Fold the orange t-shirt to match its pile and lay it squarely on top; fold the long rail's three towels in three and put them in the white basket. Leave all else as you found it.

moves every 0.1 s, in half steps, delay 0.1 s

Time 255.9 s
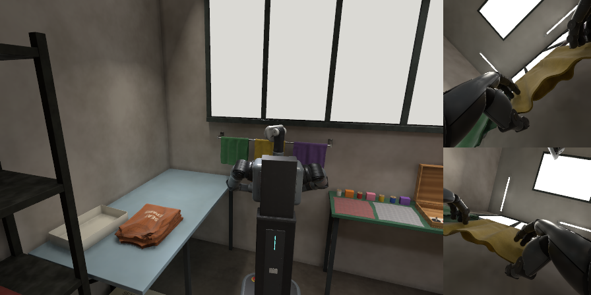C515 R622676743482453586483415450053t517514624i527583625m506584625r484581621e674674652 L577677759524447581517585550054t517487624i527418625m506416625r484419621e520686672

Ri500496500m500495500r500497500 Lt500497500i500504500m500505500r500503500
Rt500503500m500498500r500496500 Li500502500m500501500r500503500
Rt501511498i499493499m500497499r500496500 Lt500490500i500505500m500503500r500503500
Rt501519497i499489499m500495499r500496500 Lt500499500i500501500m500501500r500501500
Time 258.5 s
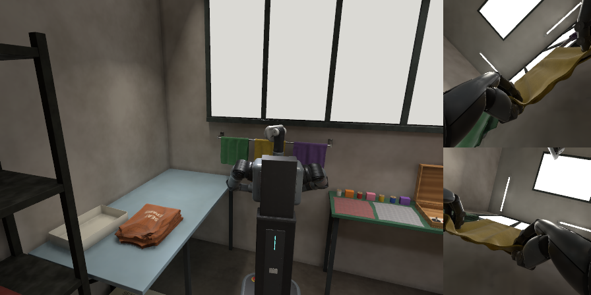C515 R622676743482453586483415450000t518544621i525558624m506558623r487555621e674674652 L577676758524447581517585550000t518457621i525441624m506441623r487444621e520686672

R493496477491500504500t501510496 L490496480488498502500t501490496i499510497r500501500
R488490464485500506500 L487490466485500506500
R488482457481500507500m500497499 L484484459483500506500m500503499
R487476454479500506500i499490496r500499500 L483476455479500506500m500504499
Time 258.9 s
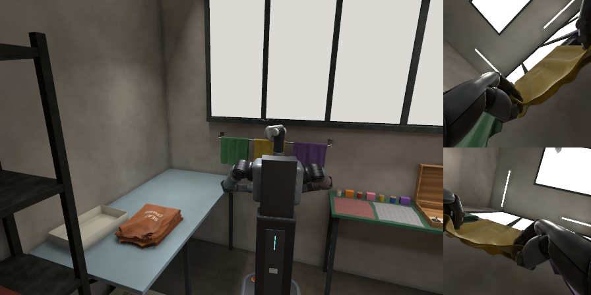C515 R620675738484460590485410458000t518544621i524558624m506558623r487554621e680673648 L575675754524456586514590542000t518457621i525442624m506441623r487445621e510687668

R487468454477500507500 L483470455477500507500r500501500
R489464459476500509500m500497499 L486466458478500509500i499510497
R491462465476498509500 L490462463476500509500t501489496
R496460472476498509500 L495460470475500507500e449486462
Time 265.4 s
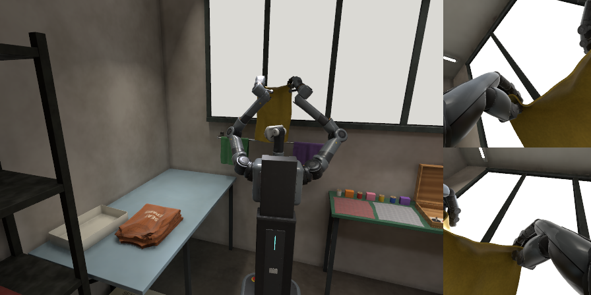C515 R622508705476530592508406533000t517544621i524557624m506557624r487553621e686588634 L575508716516534593493594467000t517458622i524443624m506443624r487448621e522592680

hold
hold
hold
hold
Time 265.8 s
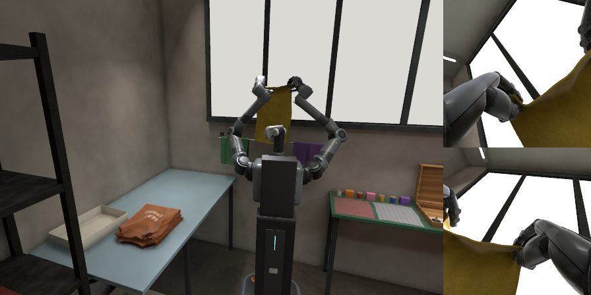C515 R622508705475530592508406533000t517544621i524557624m506557624r487553621e686588634 L575508716516534593493594466000t517458622i524443624m506443624r487448621e522592680

hold
hold
hold
hold
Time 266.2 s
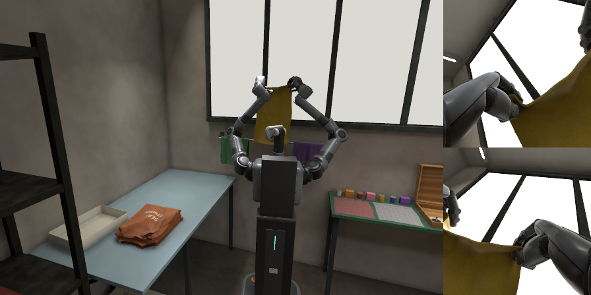C515 R622508705475530592508406533000t517544621i524557624m506557624r487553621e686588634 L575508716516534593493594466000t517458622i524443624m506443624r487448621e522592680

hold
hold
hold
hold
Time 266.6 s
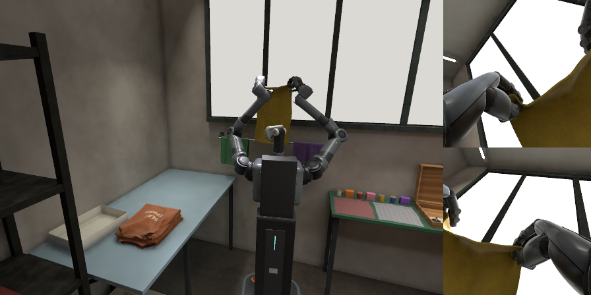C515 R622508705475530592508406533000t517544621i524557624m506557624r487553621e686588634 L575508716516534593493594466000t517458622i524443624m506443624r487448621e522592680

hold
hold
hold
hold
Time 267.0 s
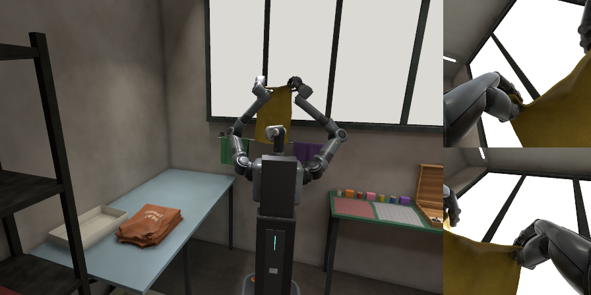C515 R622508705475530592508406533000t517544621i524557624m506557624r487553621e686588634 L575508716516534593493594466000t517458622i524443624m506443624r487448621e522592680

hold
B500500504
B500500511
B500500520
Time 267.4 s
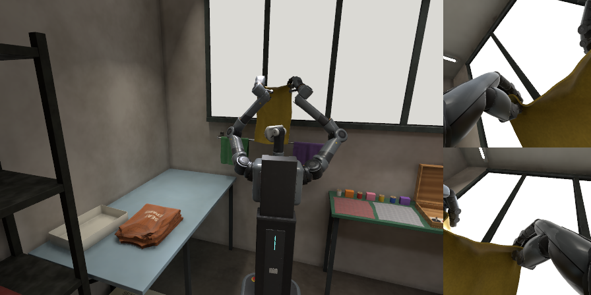C515 R622508705475530592508406533000t517544621i524557624m506557624r487553621e686588635 L575508716516534593493594466000t517458622i524443624m506443624r487448621e521592680

R496498500 L496500500e493498498 B500500528
B500500535
B500500542
L497500499 B500500548
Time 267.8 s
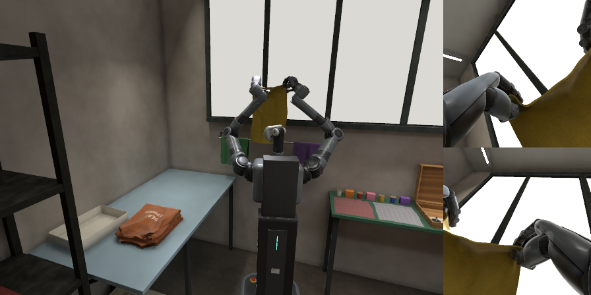C515 R613508708468530590505406534000t517544621i524557624m506557624r487553621e682588643 L564508715509534594495594466000t517458622i524443624m506443624r487448621e514592674

R500500500 B500500554
B500500559
R497500499 B500500564
B500500569
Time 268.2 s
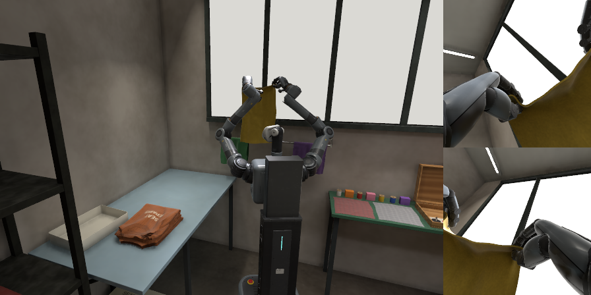C515 R593508711454530583500406534000t517544621i524557624m506557624r487553621e672588658 L544508710493534594501594466000t517458622i524443624m506443624r487448621e501592662

B501500573
R497500499 B501500576
L499500498 B500500579
B500500582
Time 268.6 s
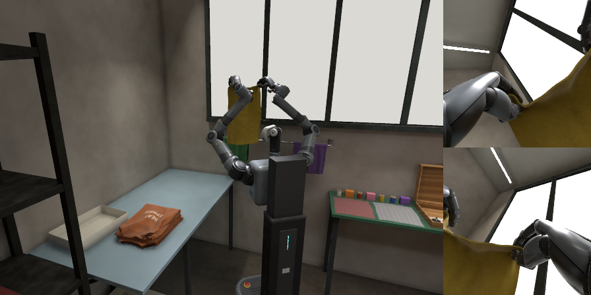C515 R565508710437530571492406533000t517544621i524557624m506557624r487553621e654588676 L518508699473534590508594467000t517457621i524443624m506443624r487448621e486592643

B500500582
R500498496 B500500583
B500500583
B501500582
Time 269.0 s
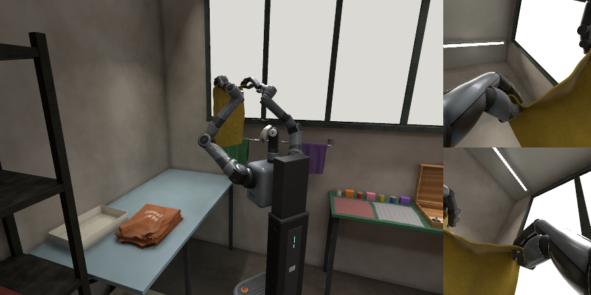C515 R535508702421531553484406531000t517544621i524557624m506557624r487553621e630588691 L493508679452534580516594470000t517457621i524443624m506443624r487448621e476592617

B501500580
B500500578
B500500575
B500500571
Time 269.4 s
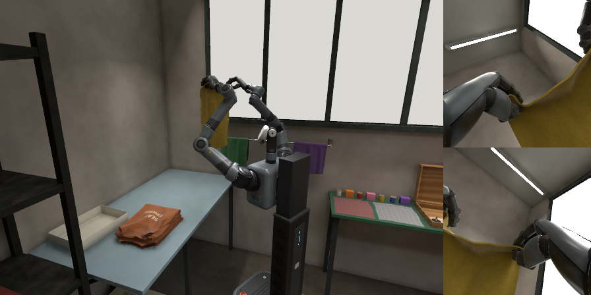C515 R506508685409531529476406525000t517544621i524557624m506557624r487553621e597588701 L471509652432534564524594475000t517457621i524443624m506443624r487448621e472592584

B500500566
B500500562
B500500556
B500500549
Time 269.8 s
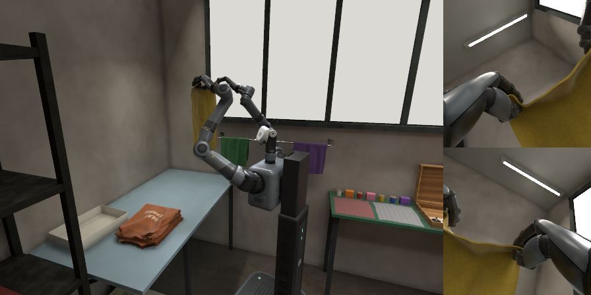C515 R490508670406530513472406520000t517544621i524557624m506557624r487553621e580588702 L462508630421534551528594480000t517457621i524443624m506443624r487448621e474592567

B500500543
R503498503 B501500537
L501498504 B501500530
B500500523
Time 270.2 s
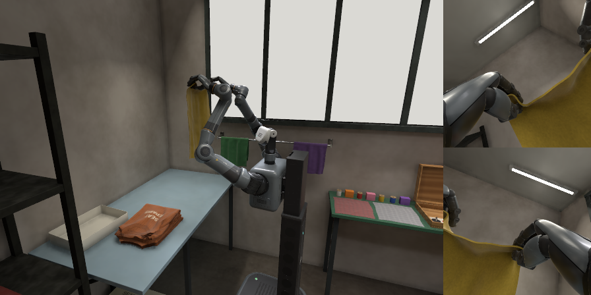C515 R479508655405530499470406516000t517543621i524557624m506557624r487553621e562588700 L457508612414534539531594485000t517457621i524443624m506443624r487448621e479592550

B500500515
R505500502 B500500507
L503500501
hold
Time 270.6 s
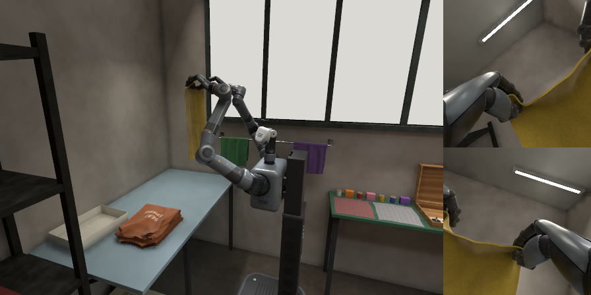C515 R477508651405530495469406515000t517543621i524557624m506557624r487553621e559588699 L456508607413534535531594486000t517457621i524443624m506443624r487448621e480592547

hold
hold
hold
hold
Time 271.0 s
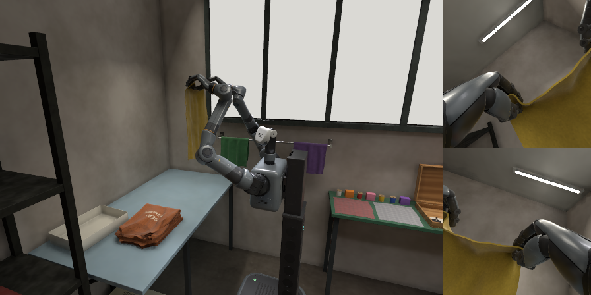C515 R477508652405530495469406515000t517543621i524557624m506557624r487553621e559588700 L456508608413534535531594486000t517457621i524443624m506443624r487448621e480592547

hold
hold
hold
hold
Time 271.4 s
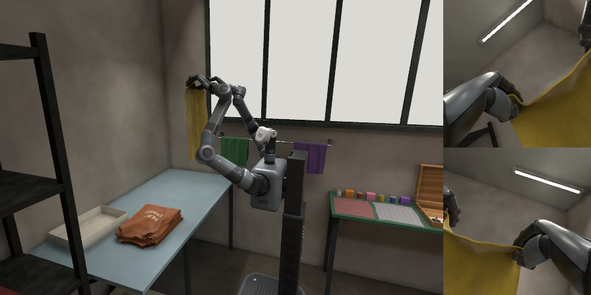C515 R477508652405530495469406515000t517543621i524557624m506557624r487553621e559588700 L456508608413534535531594486000t517457621i524443624m506443624r487448621e480592547

hold
hold
hold
R493506509 L493506509
